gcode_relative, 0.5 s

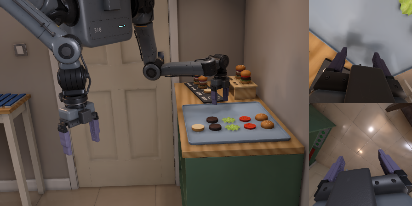R 352 -401 1045, 0 0 -100, 0 -100 0, 94. L 320 502 912, 0 0 -100, -24 -97 0, 72. Base. Camera 1095 -907 1460, -62 71 -33, 76 64 -6

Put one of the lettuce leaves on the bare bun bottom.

T2 G91 G1 X78.1 Y-81.9 Z-7.5
